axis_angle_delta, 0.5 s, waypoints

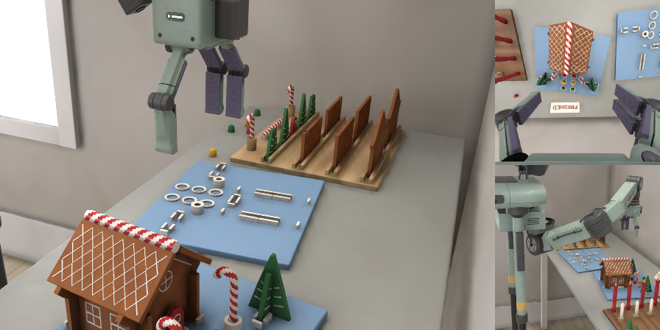R 663 -58 272, 0 0 -100, 2 100 0, 114. Base. Camera 910 -547 474, -33 85 -40, 93 38 3

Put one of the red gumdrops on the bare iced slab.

position: 4.2 -10.1 -5.4; rotation: 0.00 -0.01 -1.00 21.9; gripper: 5.4
